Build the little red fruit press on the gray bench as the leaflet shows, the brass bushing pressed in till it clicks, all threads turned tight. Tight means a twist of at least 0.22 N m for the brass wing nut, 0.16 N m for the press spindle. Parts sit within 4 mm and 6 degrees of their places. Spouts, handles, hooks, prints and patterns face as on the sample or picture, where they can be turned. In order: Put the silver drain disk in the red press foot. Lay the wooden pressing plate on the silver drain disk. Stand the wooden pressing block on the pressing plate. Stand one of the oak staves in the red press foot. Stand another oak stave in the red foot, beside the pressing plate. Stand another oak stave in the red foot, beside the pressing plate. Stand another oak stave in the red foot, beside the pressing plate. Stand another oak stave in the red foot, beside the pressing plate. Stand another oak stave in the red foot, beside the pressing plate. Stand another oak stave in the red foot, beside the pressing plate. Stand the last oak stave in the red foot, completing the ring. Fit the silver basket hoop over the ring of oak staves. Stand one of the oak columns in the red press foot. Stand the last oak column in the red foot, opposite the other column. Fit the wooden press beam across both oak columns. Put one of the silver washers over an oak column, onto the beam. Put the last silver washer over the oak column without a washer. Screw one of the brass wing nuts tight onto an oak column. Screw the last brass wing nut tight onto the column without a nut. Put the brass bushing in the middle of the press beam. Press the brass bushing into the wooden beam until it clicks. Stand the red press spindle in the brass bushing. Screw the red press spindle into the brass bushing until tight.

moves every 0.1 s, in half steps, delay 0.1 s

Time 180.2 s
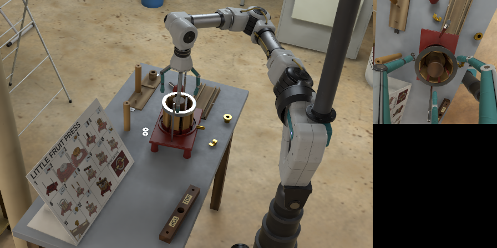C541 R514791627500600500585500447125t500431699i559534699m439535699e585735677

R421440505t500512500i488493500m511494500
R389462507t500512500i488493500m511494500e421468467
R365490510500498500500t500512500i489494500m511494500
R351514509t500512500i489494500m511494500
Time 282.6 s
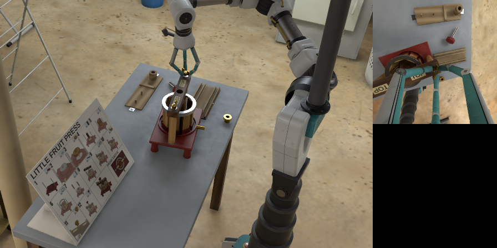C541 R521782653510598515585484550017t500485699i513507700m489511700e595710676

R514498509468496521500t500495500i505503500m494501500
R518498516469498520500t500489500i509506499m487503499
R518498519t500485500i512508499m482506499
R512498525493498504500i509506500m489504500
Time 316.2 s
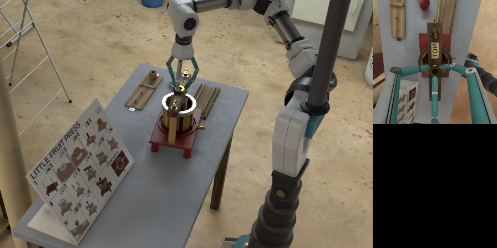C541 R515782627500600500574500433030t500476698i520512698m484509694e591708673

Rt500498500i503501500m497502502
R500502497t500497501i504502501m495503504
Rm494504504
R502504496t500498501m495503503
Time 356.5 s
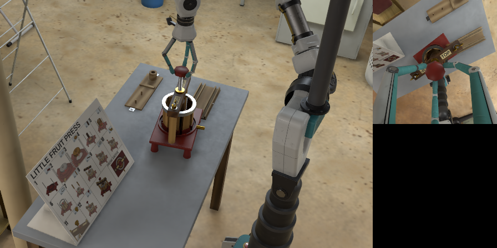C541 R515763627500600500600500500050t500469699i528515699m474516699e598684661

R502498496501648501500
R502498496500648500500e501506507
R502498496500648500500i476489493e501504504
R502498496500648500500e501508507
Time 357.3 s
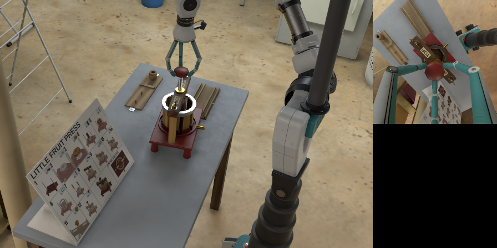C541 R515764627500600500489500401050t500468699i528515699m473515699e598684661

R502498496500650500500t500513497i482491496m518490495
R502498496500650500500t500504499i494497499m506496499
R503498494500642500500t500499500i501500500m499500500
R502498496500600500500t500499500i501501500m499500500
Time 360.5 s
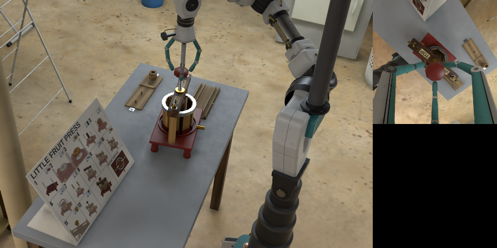C541 R516764627500600500479500598064t500462700i533519699m466520700e590708672

R502498496500344500500e494526508
R502498496500344500500t500505500i496498500m504497500
R500498497501344499500
R500498497501370499500t500505500m504497500
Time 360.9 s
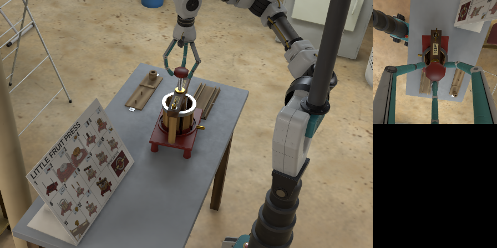C541 R516764627500600500411500545057t500466700i530517699m469518700e588712673

R500498497501418499500t500505500i496498500m505498500e497512503
R500498497500462500500t500505500i496498500m505498500
R502496496t500501500i500499500m501500500
Rt500508498i492494498m510495497
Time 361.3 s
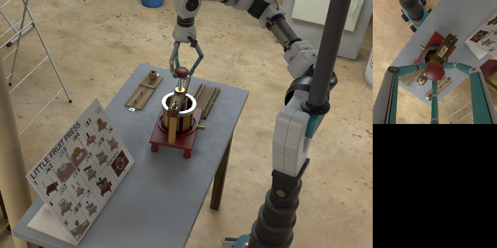C541 R516764627500600500401500511053t500468700i528517700m471516700e588714673

Rt500515496i483489495m519490494
R502498496500508500500t500519494i477486493m525487492
R502498496500548500500t500518495i478487493m524487493
R500498497500594500500e508488500
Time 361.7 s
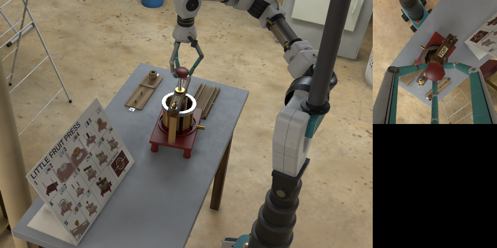C541 R516764627500600500403500524050t500470699i528515699m473517699e588713674

R499498496500630500500i477488493m523485493
R500498497500644500500m522485493
R500498497500648500500e511480498
R500498497500650500500
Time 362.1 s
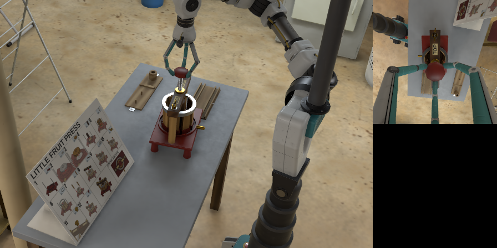C541 R516764627500600500441500581050t500470699i528516699m472516699e589710673

R502498496501652501500
R502498496501652501500e514478498
R503498497500652500500
R503498497499650501500i477489493e514474495
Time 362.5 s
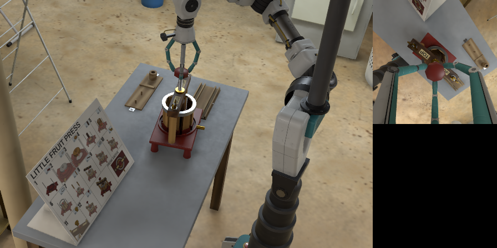C541 R515765627500600500534500594050t500470699i528515699m473516699e590706672

R503498497499650501500
R503498497500650500500
R503498497500652500500
R503498497500652500500e512474492
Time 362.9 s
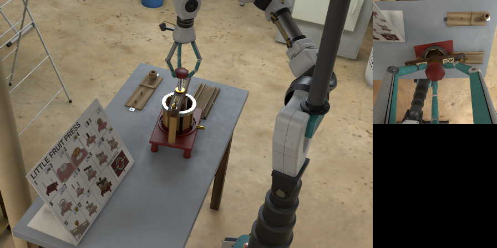C541 R515765627500600500589500546050t500470699i528516699m472516699e592702671

R504498496500652500500
R503498494501650501500
R503498494500650500500i476490493e513470488
R503498494500650500500
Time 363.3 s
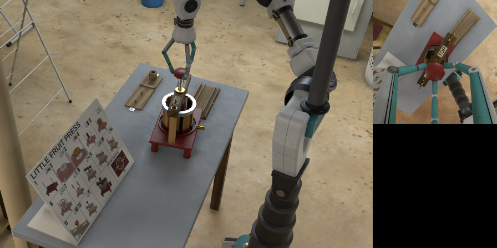C541 R515765627500600500588500452050t500470699i527516699m472516699e594697669

R503498494500652500500
R503498494501652501500
R502498493501652501500e512466484
R502498493501650501500
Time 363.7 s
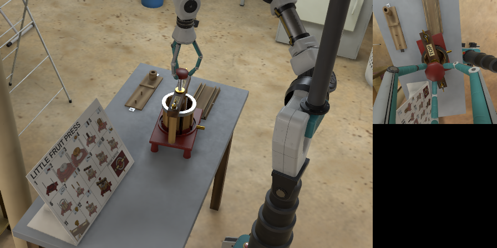C541 R516766627500600500531500405050t500470699i527516699m472515699e596692666

R502498493500650500500
R500498494499650501500t500513497i483492495m517490495e512464478
R500498494499652501500t500504499i494497499m506497499
R500498494501644501500t500499500i501500500m500501500
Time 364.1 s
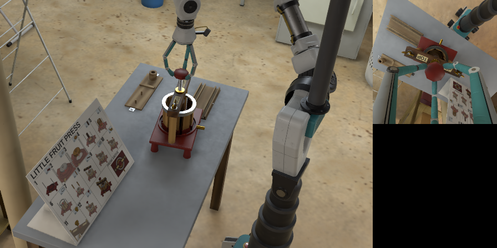C541 R516766627500600500448500414051t500469699i527516699m471515699e597685662

R500498494500604500500t500499500i501501500m499501500
R500498497t500499500i502502500m499501500
Rt500499500i502502500m498501500
Rt500496500i504502500m496502500
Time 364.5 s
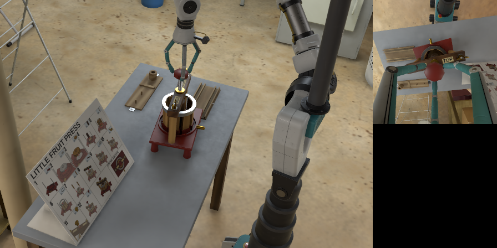C541 R516766627500600500416500446056t500466699i529517699m469517699e598682659

Rt500495500
Rm498501500
R502498496500474500500i502501500
R502498496500426500500
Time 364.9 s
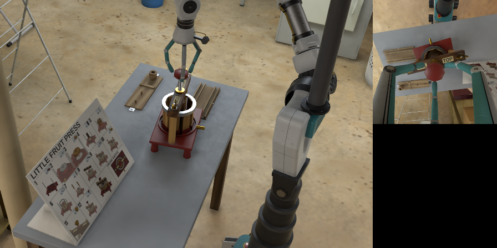C541 R516766627500600500417500444063t500462699i532519699m466519699e598682660

R500498497501382499500
R501498499501356499500e493538528
R500498497500348500500
R502498496500346500500
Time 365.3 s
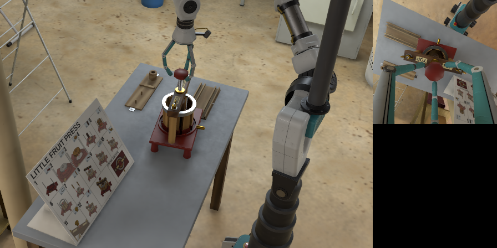C541 R516766627500600500476500403064t500461699i533519699m466519699e596688664

R502498496500344500500
R500498497500344500500e495538524
R500498497501344501500
R500496497501344501500
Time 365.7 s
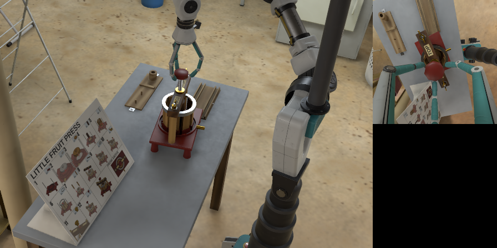C541 R515766627500600500560500420064t500461699i533519699m466519699e595694667

R502498496503344500500
R501498499501344499500e491534517
R500498497501344499500
R502498496501344499500
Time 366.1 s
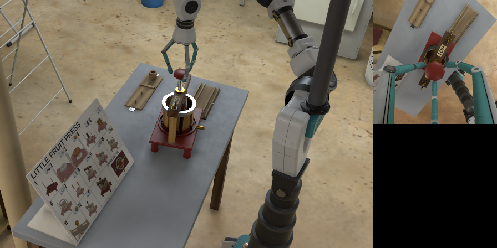C541 R516766627500600500600500497064t500461699i533519699m466519699e593700670

R502498496500344500500e492530512
R502498496500344500500
R500496497500344500500
R502498496500344500500e494530511
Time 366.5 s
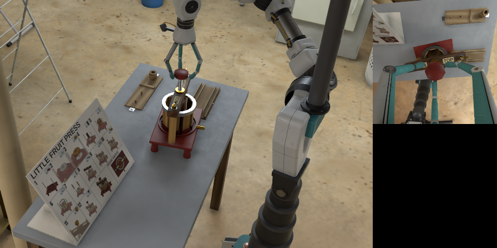C541 R516766627500600500556500583064t500461699i533519699m466519699e591705672

R500498497501344499500
R501498499501344499500
R500498497501344499500e494526508
R500498497500344500500
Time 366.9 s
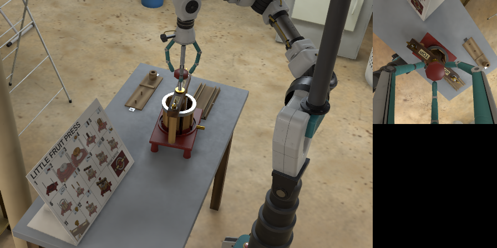C541 R516766627500600500481500598064t500461699i533519699m466519699e590709673

R502498496500344500500
R502498496500344500500e494528508
R500498497501344499500t500504500i497498500m504498500
R500498497501344499500
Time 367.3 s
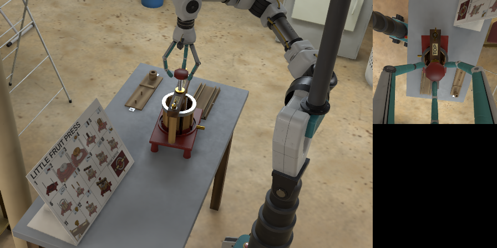C541 R516766627500600500412500547063t500462699i533519699m467518699e588713674

R500498497501370499500t500504501i497498501m504498500e496518504
R502498496500418500500t500504500i497498500m504498500
R502496496500462500500t500505500i496498500m504498500
Rt500505500i496498500m504498500
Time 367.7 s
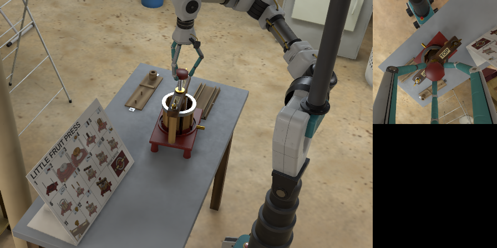C541 R516766627500600500400500492054t500467699i529517699m470516700e587715674

Rt500499500i500500501m501501500
Rt500506498i493495498m510495497
R500498497500508500500t500513496i484490495m519490495
R502498496500550500500t500519495i477486493m525487493
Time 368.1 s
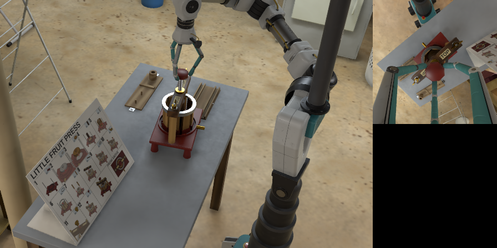C541 R516766627500600500400500492051t500469699i528516699m472516699e587715674

R502498496500596500500m524487493
R502498496500634500500i477488493m523486493e510482499
R502498496500650500500
R502498496500654500500
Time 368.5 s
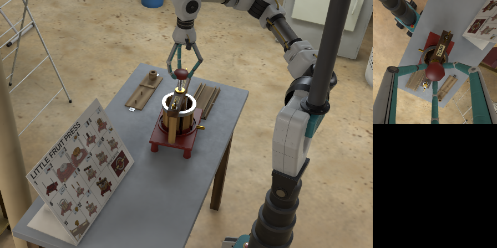C541 R516766627500600500415500552050t500470699i528515699m472516699e588713674

R502498496500656500500e511480498
R500498497500656500500
R500498497501656501500
R502498496501656501500i476489493m522485493e514478498
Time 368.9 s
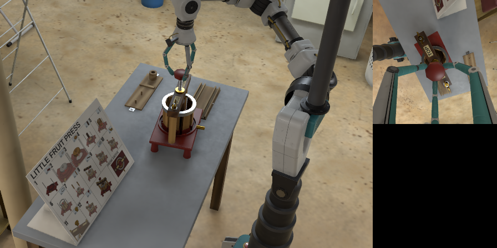C541 R515766627500600500487500599050t500470699i528515699m473516699e590709673

R503498497501656501500
R503498497499656501500e516474496
R503498497499656501500
R503498497499656501500
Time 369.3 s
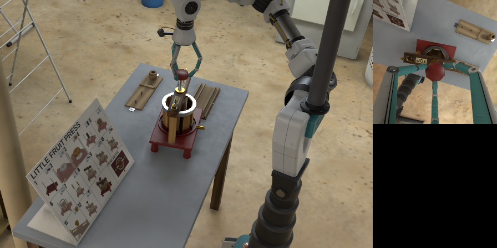C541 R515767627500600500569500573050t500470699i528516699m472516699e591705672

R504498496500656500500e512474492
R503498494500656500500
R503498494500656500500
R503498494500656500500e513472491
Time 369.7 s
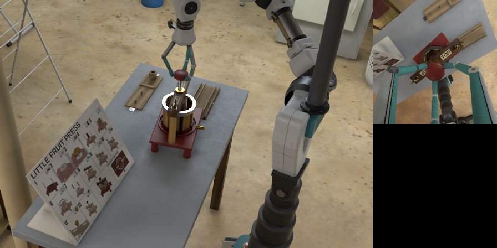C541 R515767627500600500600500492050t500469699i528515699m472516699e593700670

R503498494500656500500
R503498494500656500500
R503498494500656500500e511468485
R503498494500656500500
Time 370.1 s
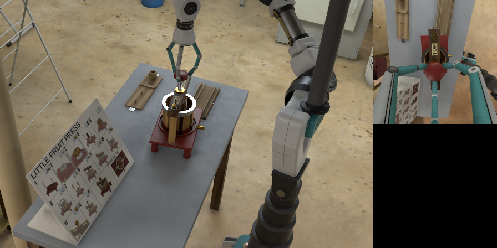C541 R516767627500600500556500417050t500469699i527515699m472515699e595695668

R502498493501656501500
R502498493501656501500e511464479
R500498494500656500500t500513497i483492495m517489495
R500498494500656500500t500504499i494497499m506496499
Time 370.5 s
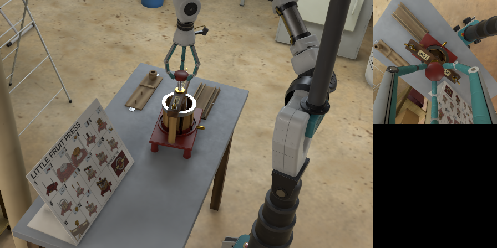C541 R516768627500600500471500404050t500469699i527515699m472515699e596689664

R500498494500648500500t500499500i501500500m500501500e511464476
R502498496500606500500t500499500i501501500m499501500
R500498497500560500500t500499500i502501500m499501500
Rt500499500i502502500m498501500
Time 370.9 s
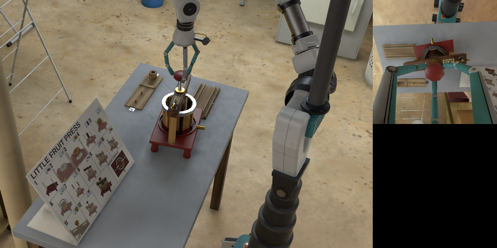C541 R516768627500600500418500443055t500466699i528516699m470517700e597684660

Rt500496500i504503500m497501500
Rt500495500m497502500
Ri503502500
R502498496501472501500t500499501
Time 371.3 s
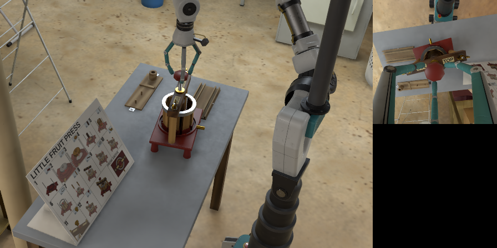C541 R516768627500600500416500446063t500462699i532519699m467519700e597683660

R502498496501424501500
R503498497500380500500
R501498499500356500500e493540528
R501498499501348499500
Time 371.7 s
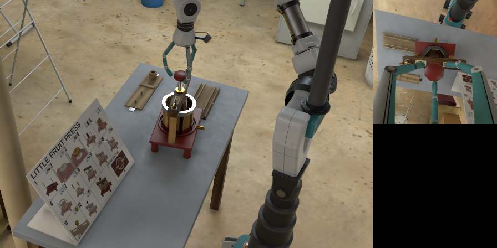C541 R516768627500600500457500410064t500462700i533519699m467519700e597688664

R500498497501346499500
R502498496501344499500
R500498497500344500500e491538522
R500498497500344500500
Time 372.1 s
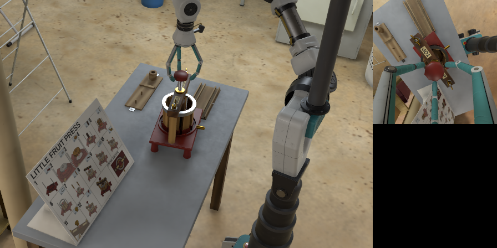C541 R516768627500600500542500409064t500462700i533519699m467519700e595694667

R502496496500344500500
R502498496501344499500
R500498497500344500500e492534515
R500498497500344500500
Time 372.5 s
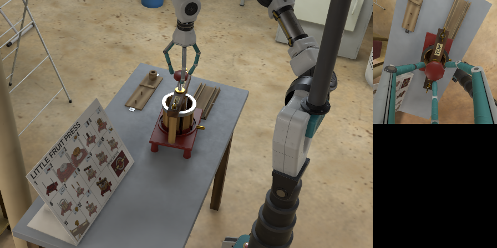C541 R516768627500600500597500476064t500462700i533519699m467519700e593700670

R502498496500344500500
R502498496501344501500e492532512
R500498497500344500500
R500498497501344499500
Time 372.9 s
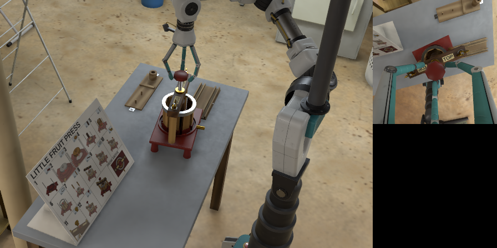C541 R516768627500600500579500561064t500462700i533519699m467519700e592705672

R500498497501344499500e493528510
R502498496500344500500
R502498496500344500500
R503498497500344500500e497524508
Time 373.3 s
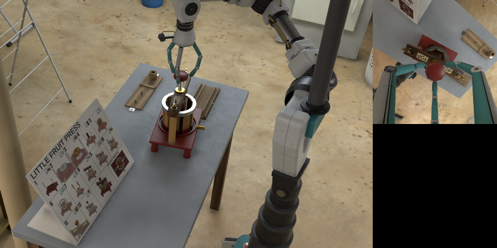C541 R516768627500600500502500600064t500462700i533519699m467519700e590709673

R500498497500344500500
R500498497500344500500
R500498497501344499500
R500498497501344499500t500505500i496498501m505498500e494522505
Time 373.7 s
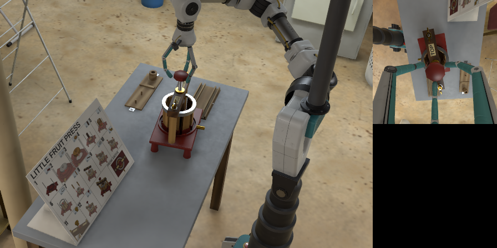C541 R516768627500600500424500565064t500462700i533519699m467519700e589713674

R502496496501344499500
R502496496500370500500t500505500i496498500m505498500
R502498496500418500500t500506500i495497500m504497500
R500498497500462500500t500506500i495497500m501500500
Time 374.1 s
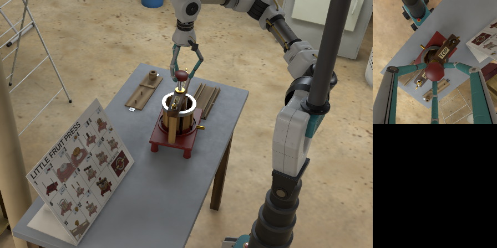C541 R516768627500600500400500495054t500468700i529517700m470517700e587716674

R500498497t500501500i499499500m501500500
Rt500507498i491494498m511495498
Rt500515496i483489495m520490495
R500498497500508500500t500520494i477486492m526486492
